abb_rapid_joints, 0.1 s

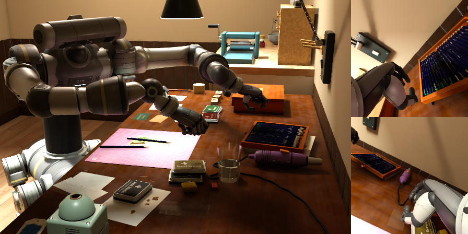R joints 133 7 -84 76 75 -47 37, 787 197 100, -10 32 -94, 76 64 14, 9, tips 14 24 91, 15 55 92, 6 36 63, -9 34 55, -18 33 50. L joints 140 91 -97 113 32 -84 79, 660 568 89, 4 35 -94, -57 -76 -31, 7, tips 15 -26 91, 15 -53 91, 5 -37 62, -9 -34 55, -18 -33 50. Torso joints 40. Camera 1783 -490 545, -81 50 -30, 53 85 -1
T_ROB_R: MoveAbsJ [133.3,6.8,-83.7,76.0,74.6,-47.2,37.0], vmax, fine, tool0;
T_ROB_R: g_MoveTo 9.2;
T_ROB_R: Set_thumb [14.2,24.0,90.6];
T_ROB_R: Set_index [14.8,55.1,91.7];
T_ROB_R: Set_middle [5.5,36.3,62.7];
T_ROB_R: Set_ring [-8.5,33.9,55.5];
T_ROB_R: Set_little [-18.2,32.5,50.0];
T_ROB_L: MoveAbsJ [140.0,90.6,-96.7,112.8,32.2,-83.7,79.1], vmax, fine, tool0;
T_ROB_L: g_MoveTo 6.5;
T_ROB_L: Set_thumb [14.8,-25.7,90.6];
T_ROB_L: Set_index [14.8,-53.1,91.5];
T_ROB_L: Set_middle [5.4,-36.5,61.9];
T_ROB_L: Set_ring [-8.5,-33.8,55.5];
T_ROB_L: Set_little [-18.3,-32.7,49.7];
Set_torso [39.8];

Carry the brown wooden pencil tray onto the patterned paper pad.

T_ROB_R: g_MoveTo 9.3;
T_ROB_R: Set_thumb [15.0,23.6,90.5];
T_ROB_R: Set_index [14.8,55.0,91.6];
T_ROB_R: Set_little [-18.0,32.5,50.1];
T_ROB_L: MoveAbsJ [140.9,91.1,-94.9,113.7,33.4,-85.5,77.1], vmax, fine, tool0;
T_ROB_L: Set_thumb [14.1,-25.0,90.1];
T_ROB_L: Set_index [14.8,-53.0,91.4];
T_ROB_L: Set_middle [5.4,-36.7,61.9];
T_ROB_L: Set_ring [-8.6,-33.7,55.5];
T_ROB_L: Set_little [-17.4,-33.2,48.9];
